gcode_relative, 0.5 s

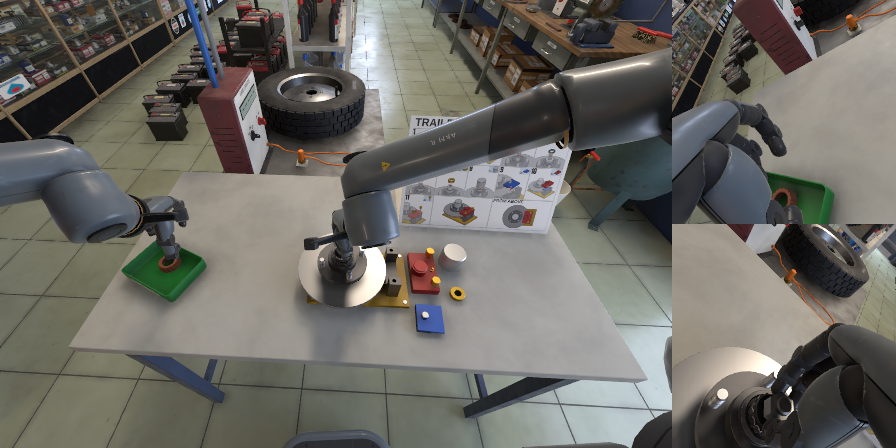R 490 -33 989, -2 1 -100, 99 11 -1, 20, tips 17 29 123, 25 67 125, 6 64 124, -13 40 66. L 490 303 1038, 1 0 -100, -97 -26 -1, 29, tips 18 -16 108, 27 -78 109, 6 -44 75, -13 -40 66. Head -2 49. Camera 128 -4 1480, 66 -2 -75, -4 -100 0

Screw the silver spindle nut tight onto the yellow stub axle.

T1 G91 G1 X3.0 Y-0.2 Z-0.6 A-0.7 B-0.1 C-56.6 S0.1
T1 M100 (thumb) 2.1 15.1 -5.7
T1 M100 (index) -0.6 -8.0 -2.5
T1 M100 (middle) 0.0 -5.3 -2.3
T1 M100 (ring) 0.2 -0.5 -5.0
T2 G91 G1 X0.1 Y-0.1 Z0.0 A0.0 B0.0 C0.0 S29.0
